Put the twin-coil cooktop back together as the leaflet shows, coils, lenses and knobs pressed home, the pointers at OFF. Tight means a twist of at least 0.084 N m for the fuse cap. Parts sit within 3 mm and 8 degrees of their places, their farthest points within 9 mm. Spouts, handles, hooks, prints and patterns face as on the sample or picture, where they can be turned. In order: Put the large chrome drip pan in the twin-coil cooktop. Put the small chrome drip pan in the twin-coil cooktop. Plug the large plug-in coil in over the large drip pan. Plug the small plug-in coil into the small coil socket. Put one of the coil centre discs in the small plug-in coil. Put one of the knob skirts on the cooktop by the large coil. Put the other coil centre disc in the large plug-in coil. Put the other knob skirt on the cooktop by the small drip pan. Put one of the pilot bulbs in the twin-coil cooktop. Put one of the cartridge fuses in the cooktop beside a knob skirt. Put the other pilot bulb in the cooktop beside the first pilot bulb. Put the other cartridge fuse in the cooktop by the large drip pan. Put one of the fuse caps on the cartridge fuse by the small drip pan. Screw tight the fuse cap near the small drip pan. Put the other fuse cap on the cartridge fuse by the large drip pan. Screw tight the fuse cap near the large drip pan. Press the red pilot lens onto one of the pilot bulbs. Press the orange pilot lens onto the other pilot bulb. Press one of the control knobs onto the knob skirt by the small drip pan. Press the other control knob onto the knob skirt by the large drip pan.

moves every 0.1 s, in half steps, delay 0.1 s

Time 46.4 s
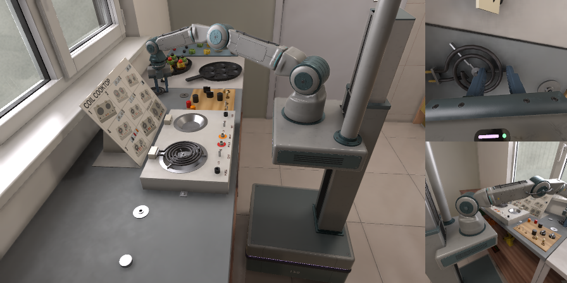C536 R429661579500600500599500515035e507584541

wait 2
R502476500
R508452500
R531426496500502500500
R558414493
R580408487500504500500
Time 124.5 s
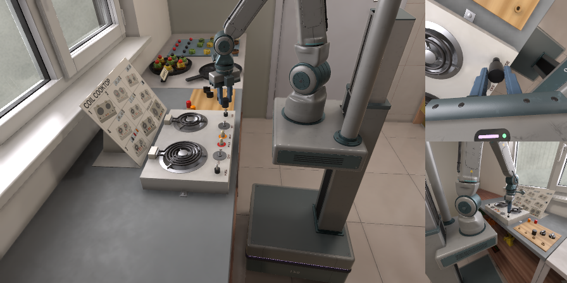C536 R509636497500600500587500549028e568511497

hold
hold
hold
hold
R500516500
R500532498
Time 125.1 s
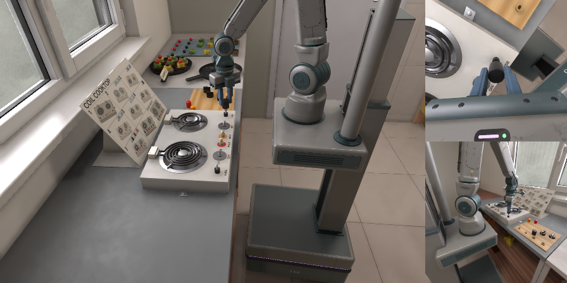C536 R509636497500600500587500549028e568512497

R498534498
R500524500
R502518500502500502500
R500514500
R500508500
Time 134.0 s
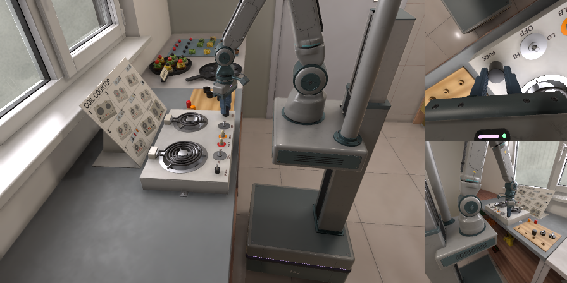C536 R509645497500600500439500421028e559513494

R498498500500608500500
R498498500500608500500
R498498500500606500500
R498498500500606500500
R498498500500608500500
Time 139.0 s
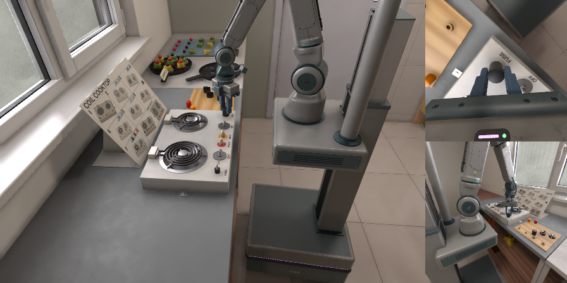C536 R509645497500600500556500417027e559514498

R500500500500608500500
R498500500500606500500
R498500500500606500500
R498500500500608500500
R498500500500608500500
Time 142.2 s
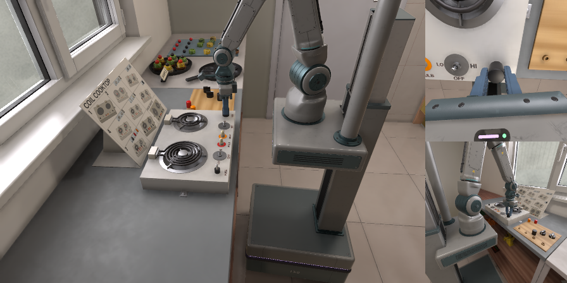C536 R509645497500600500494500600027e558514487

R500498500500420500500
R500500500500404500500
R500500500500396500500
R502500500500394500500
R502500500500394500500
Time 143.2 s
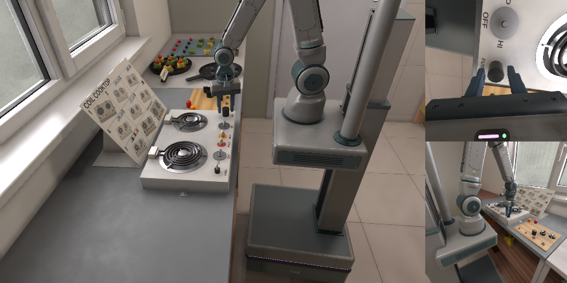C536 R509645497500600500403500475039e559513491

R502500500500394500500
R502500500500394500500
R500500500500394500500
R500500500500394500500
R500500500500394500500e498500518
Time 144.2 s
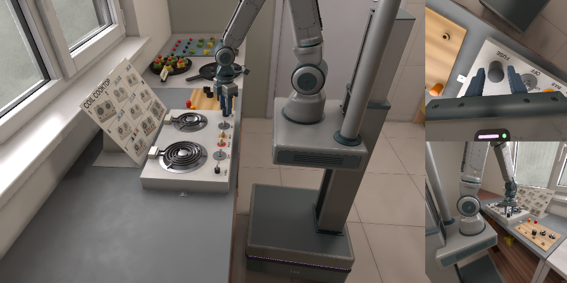C536 R509645497500600499557499418039e559513497

R500500500500394500500
R500500500500398500500
R500500500500424500500
R500500500500454500485
hold
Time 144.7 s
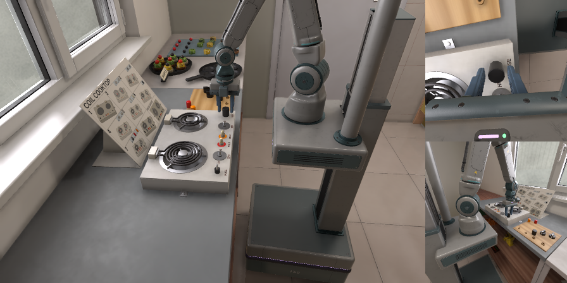C536 R509645497501600500599499486036e559514500

R500500500500504500500
R500500500500536500500
R500500500500566500500
R500500500500590500500
R500500500500602500500
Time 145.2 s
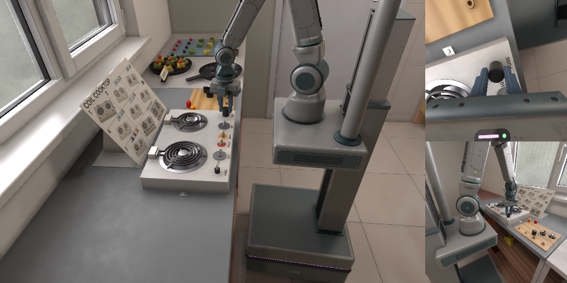C536 R509645497500600500591500459027e559514500

R500500500500606500500
R500500500500606500500
R500500500500606500500
R500500500500606500500
R500500500500608500500
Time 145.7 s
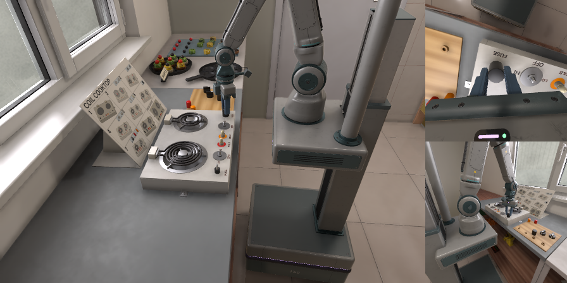C536 R509645497500600500519500402027e559513496

R500500500500608500500
R500500500500608500500
R500500500500606500500
R500500500500606500500
R500500500500608500500
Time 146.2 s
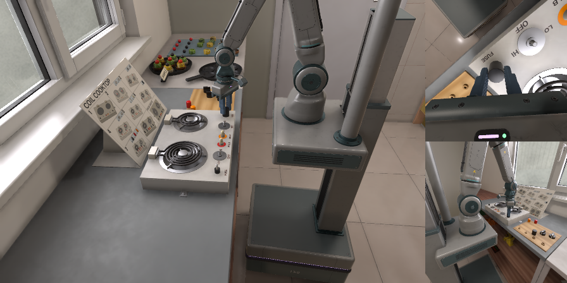C536 R509645497500600500429500429027e559513493

R500500500500608500500
R500500500500486500500
hold
hold
hold
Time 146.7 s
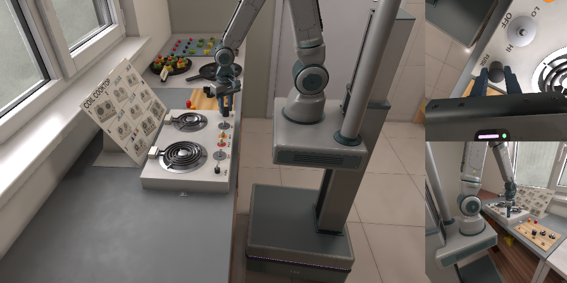C536 R509645497500600500415500447028e558513492

hold
R500502500500536500500
R500504502498570500500
R500504502498572500500
R500504502500554500500
R500504500500530500500
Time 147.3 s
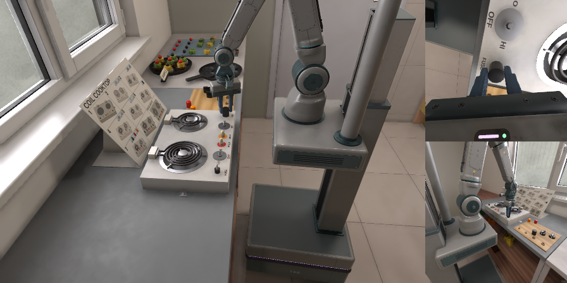C536 R509645497500600500402500480028e558513492

hold
R500502500500504500500
hold
hold
R500502500500502500511
R500500502
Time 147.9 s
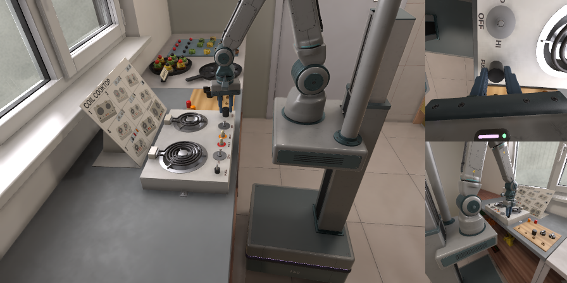C536 R509645497500600500400500493028e558513491

hold
hold
hold
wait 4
R500502500
hold
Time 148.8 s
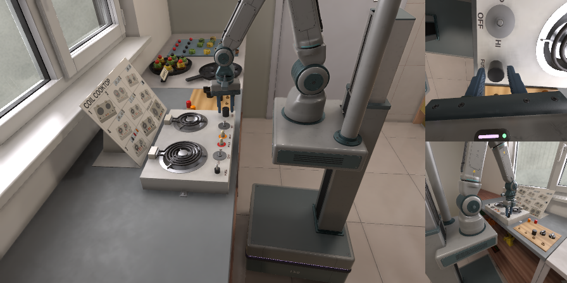C536 R509645497500600500400500493039e558513491

hold
hold
R499476504500496500500
R498458518500488500503
R495464556500460500500
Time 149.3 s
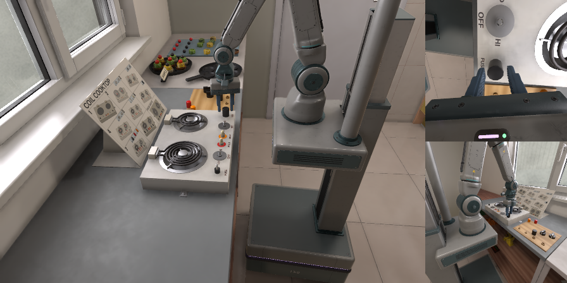C536 R509642498500600500400500491039e559513491

R491486596500430500500
R486502622500412500500
R487508628500406500500
R487510630500402500500
R487510630500402500500
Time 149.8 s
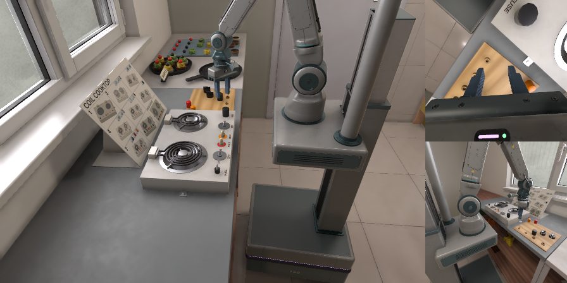C536 R506640525500600499428499431042e558514499

R488512624502408500500
R490518610502418500500
R493530574502444500500
R495538536502472500500
R498526510502490500500
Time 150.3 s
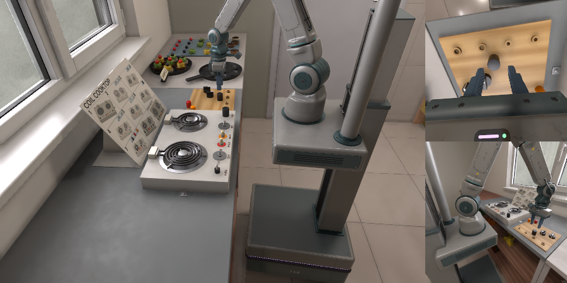C536 R503646551500600499487499401042e550520516

hold
hold
hold
R498514500
R500528500
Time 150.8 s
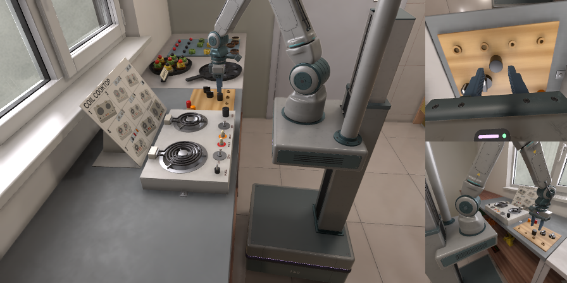C536 R503648552500600500489500401042e548521518

R500534500
R500532500
R500528500
R500524500
R500514500
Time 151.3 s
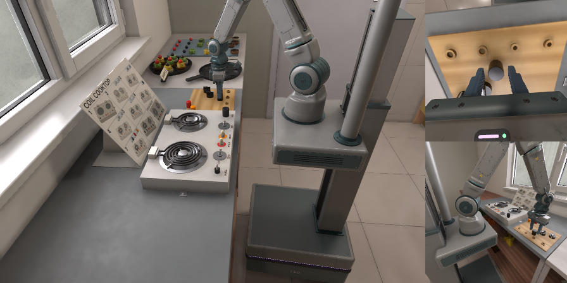C536 R503656552500600500489500401042e544525521

hold
hold
R500500500500500500482
hold
hold
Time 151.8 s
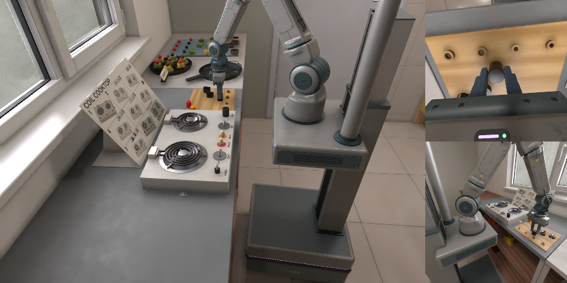C536 R503657552500600500489500401028e543526522

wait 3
R501478496500496500500
R501456486500488500500
R501438455500468500500
R498434426500446500500
R498432408500432500500
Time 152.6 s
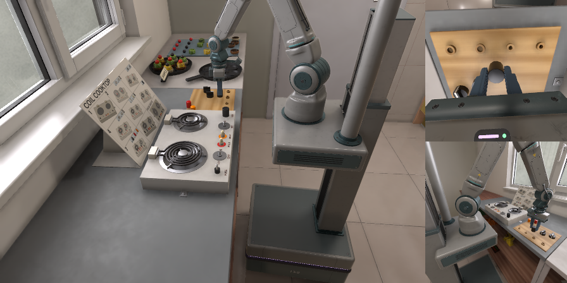C536 R503650548500600500500500400028e548521517

R498434398500426500500
R497442391500424498500
R498452385498424498500
R497466381498424500500
R497476381498424500500
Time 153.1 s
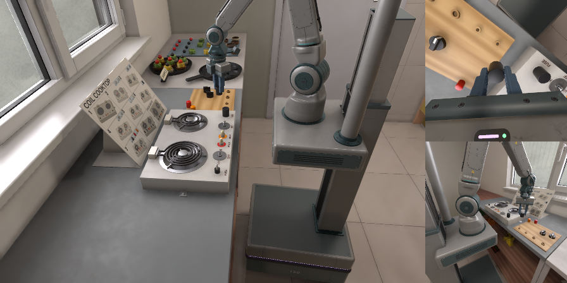C536 R503634521501600500562500421028e562513502

R497486379498424500500
R496492377498424500500
R496496375500426500500
R496498375500426500500
R498500377498426500500
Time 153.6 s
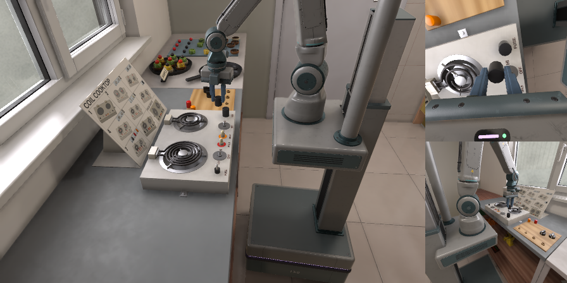C536 R502630489500600501598500480028e566511493

R498502377498428500500
R496500377498428500500
R496500375498426500500
R496502377498426500500
R496502377498426502500
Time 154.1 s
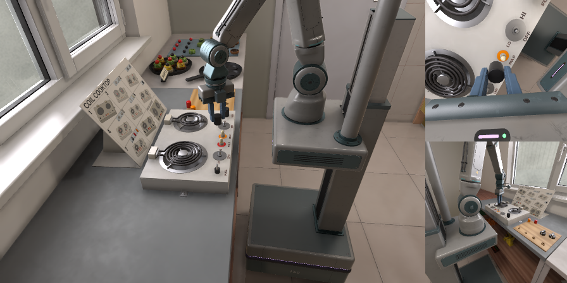C536 R501630456501600501589499546028e558513489

R496502375498428502500
R498504377500428500500e425532475
R497508383500432500500
R496512397498438500500
R499524431498458500500
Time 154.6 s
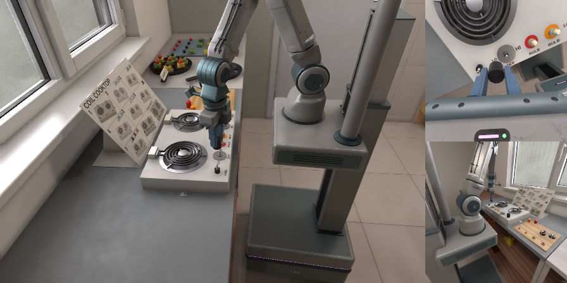C536 R500631424500600501542499591028e540521483

R500532467500480502500
R500522490500494502500
R500508498
hold
hold
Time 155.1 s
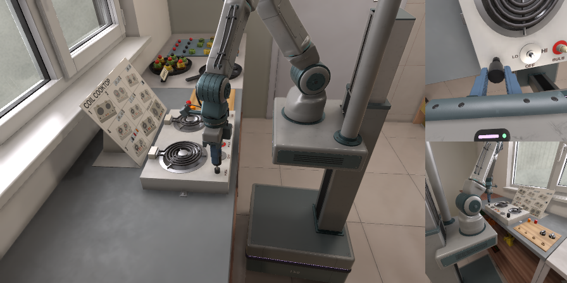C536 R500636414500600500523500597028e532526478

hold
hold
R500512502
R502524500
R502528500
R500524500
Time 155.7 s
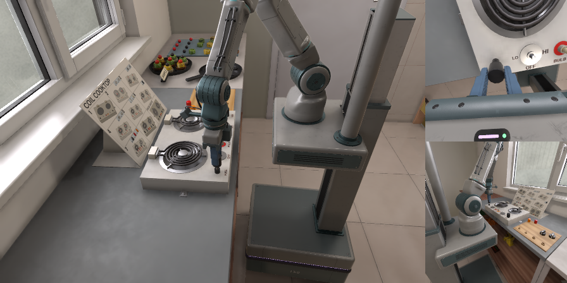C536 R501639414500600500523500597028e531527477

R500518500
R500514500
R500510500
R500510502
hold
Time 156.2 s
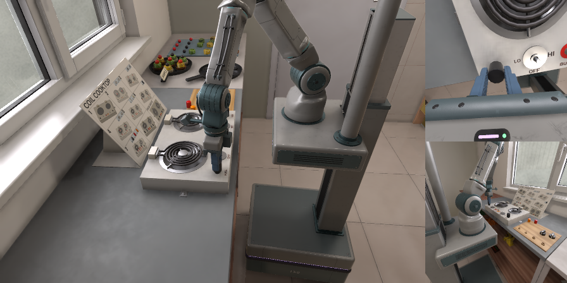C536 R501643414500600500523500597028e529529476

hold
R500502500500532500500
R500500500500568500500
R500500500500592500500
R500502500500602500500
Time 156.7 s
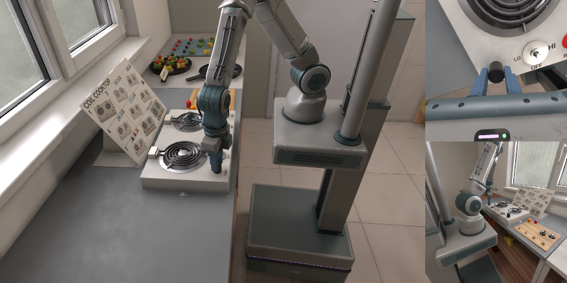C536 R501644414500600500545500590028e530528474

R500502500500608500500
R500502500500608500500
R500502500500608500500
R500502500500608500500
R500502500502610500500
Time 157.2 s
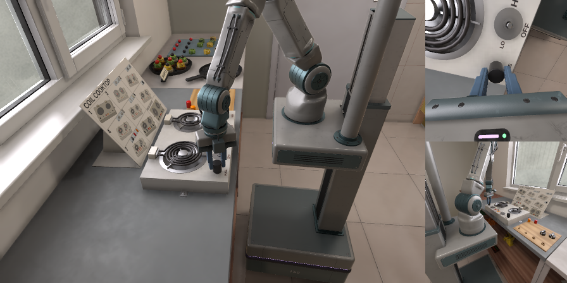C536 R501644414500600500599500515028e536525468

R498502500502610500500
R498502500500608500500
R498502500500608500500
R498502500500608500500
R498502500500610500500
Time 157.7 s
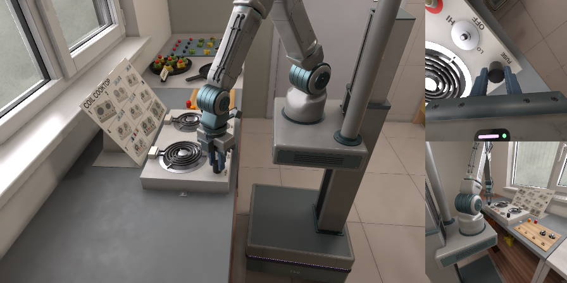C536 R501644414501600500567500425028e542524462

R498502500500610500500
R498502500500608500500
R498502500500608500500
R498502502500608500500
R498502502500608500500
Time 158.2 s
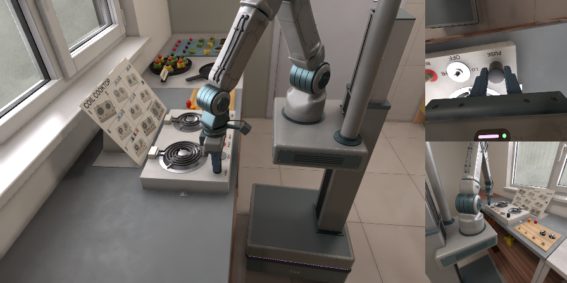C536 R501644414501600500474500403028e547524456

R498502502500610500500
R498502502500610500500
R498502502500608500500
R500502502500608500500
R500502502500608500500
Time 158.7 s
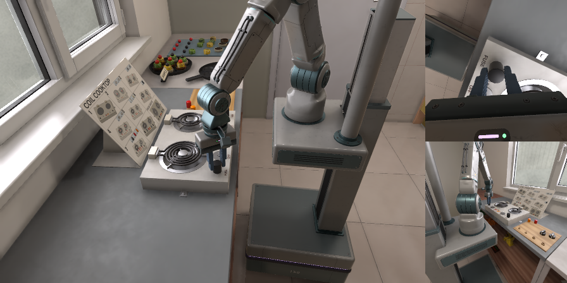C536 R501644414500600499405500469028e552524450

R500502502500608500500
R500502502500608500500
R500502502500610500500
R500502502500602500500e525512466
R500500502500564500500
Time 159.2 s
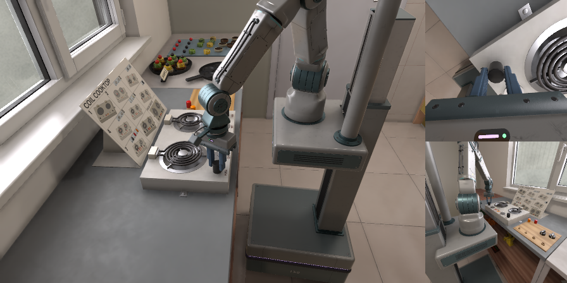C536 R501644414499600500422500562028e558526444

R500500502500524500500
hold
hold
R500500500500472498511
R500500500500444498500
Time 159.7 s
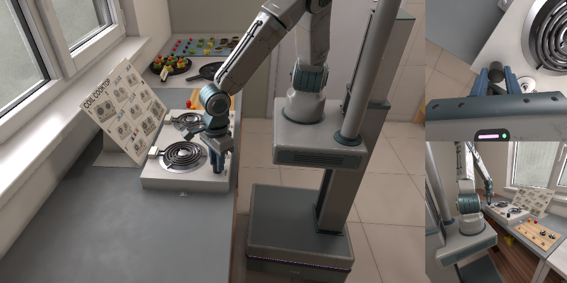C536 R501645414499600500443500582028e560527441

R498500500500418500500
R500500500500400500500
R502500500500390500500
R500500500500390500500
R500500500500390500500
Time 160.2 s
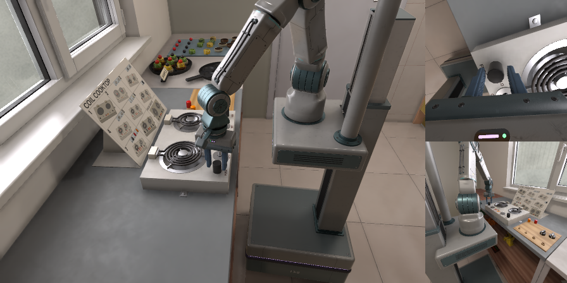C536 R501645414500600500402500521039e556525446

R500500500500390500500
R500500500500390500500
R502498500500392500500
R502498500500392500500
R502500500500390498500
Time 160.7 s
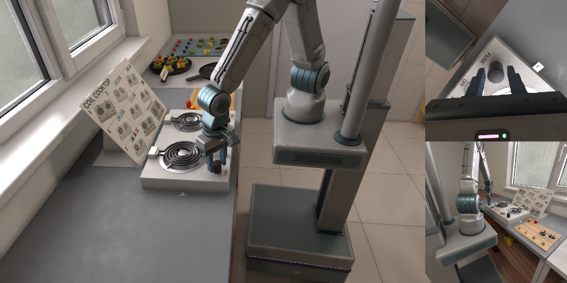C536 R501645414500600500429500429039e550524452

R500502500500390498500
R500500502500390500500
R500500502500390500500
R500500502500392500500
R500500500500392500500
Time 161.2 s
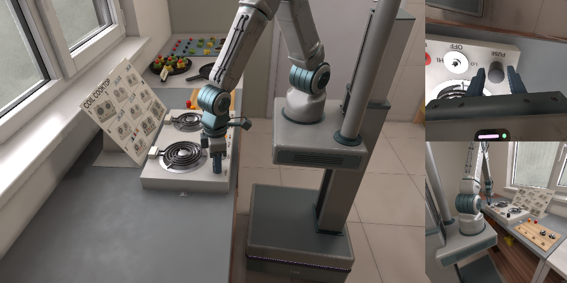C536 R501645414500600500521500402039e545524458

R500500500500390500500
R500500500500390500500
R500500500500392500500
R500500500500392500500
R500500502500390500500
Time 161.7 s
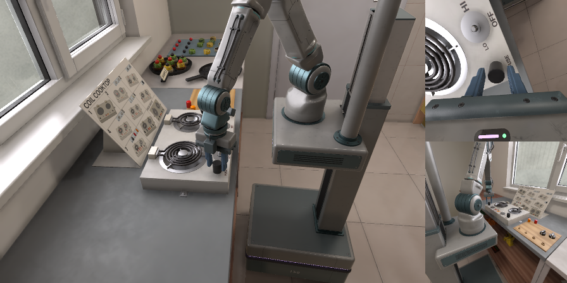C536 R501645414500600500594500465039e540525464

R498500502500390500500
R500500500500390500500
R500500500500390500500
R500500500500390500500e480508520
R500500500500392500500
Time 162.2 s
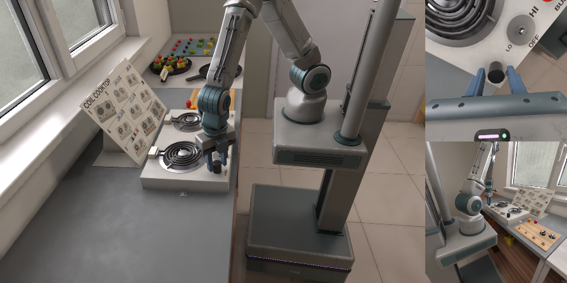C536 R501645414500600500580500560039e533527471

R500498498500392500500
R500500500500390500500
R500500500500396500500
R500500500500422500500
R500500500500452500485
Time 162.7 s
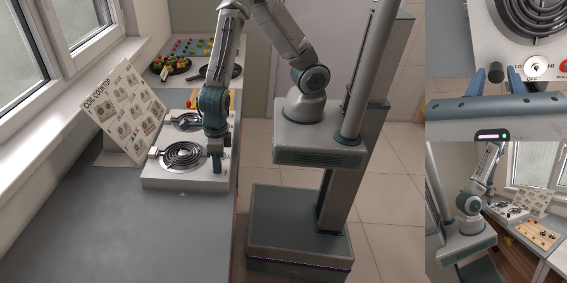C536 R500645414500600500495500600039e527530477

hold
R502500500500504500500
R502500500500538500500
R502500500500568500500
R502500500498590500500
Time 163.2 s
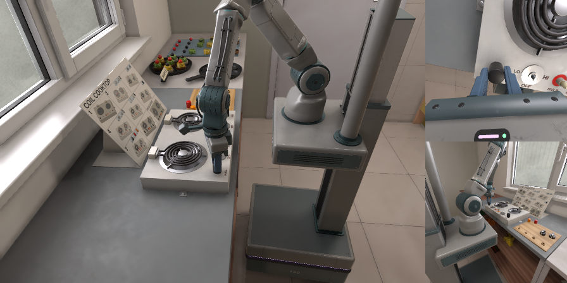C536 R500644414500600500484500599027e526530478

R502500500498602500500
R502500500500608500500
R502500500500610500500
R502500500500610500500
R502500500500608500500
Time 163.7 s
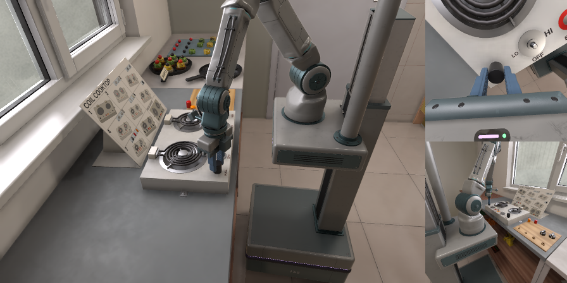C536 R500645414500600500568500573027e532527471

R500500500500608500500
R500500500500608500500
R500500498500608500500
R500502498500608500500
R500502498500610500500
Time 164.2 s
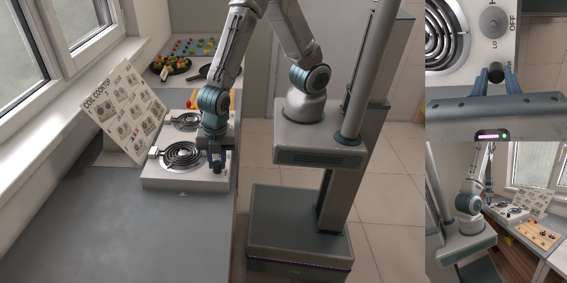C536 R501645414501600500599500484027e538525465

R500502498500610500500
R500502498500608500500
R500502500500608500500
R498502500500608500500
R498502500500608500500
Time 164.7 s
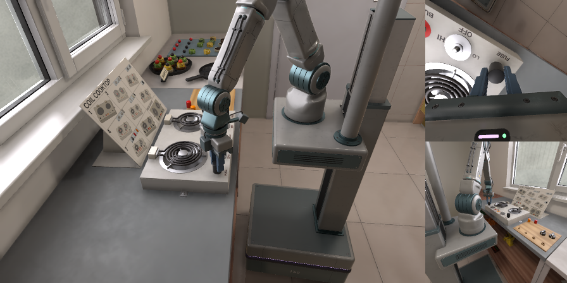C536 R501645414501600500540500409027e544524459

R498502500500608500500
R498502500500608500500
R498502500500608500500
R498502500500608500500
R498502500502610500500
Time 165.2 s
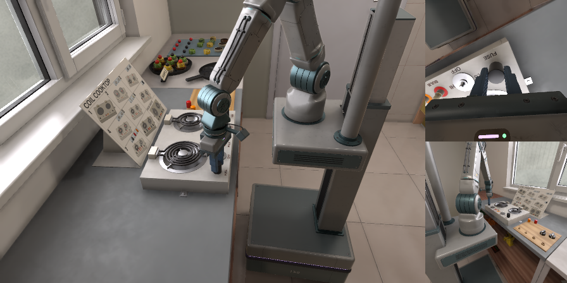C536 R501645414500600500446500416027e549524453

R500502502502610500500
R500502502500608500500
R500502502500608500500
R500502502500608500500
R500502502500608500500
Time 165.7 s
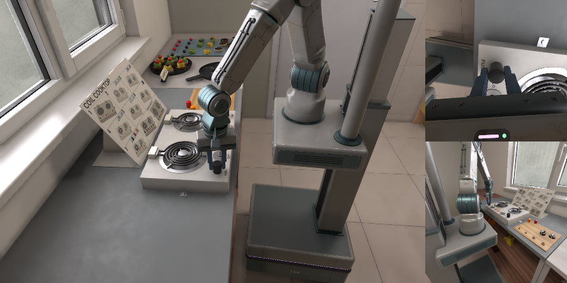C536 R501645413500600500400500499027e554525447

R500502502500608500500
R500500502500602500500
R500500502500566500500
hold
hold
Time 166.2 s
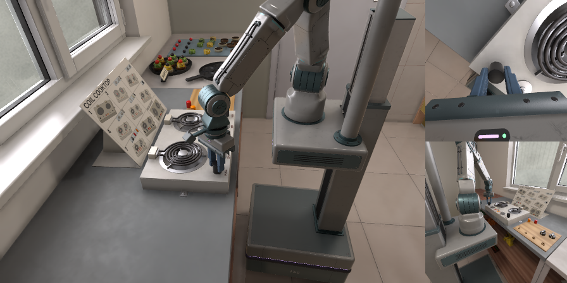C536 R500645414500600500435500576027e559527441

hold
R502500500500474500512
R502500500500448500500
R500500500500422500500
R500500500500406500500
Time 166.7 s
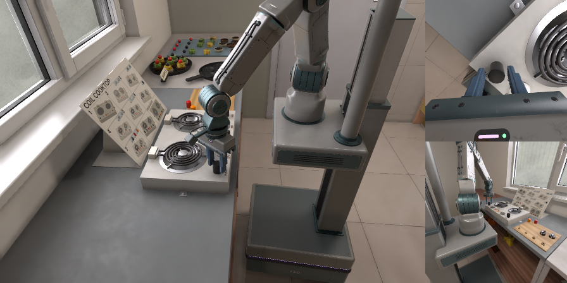C536 R501645414500600500423500564039e558526442

R500500500500398500500
R500500500500398500500
R500500500500398500500
R500500500500398500500
R500500500500398500500
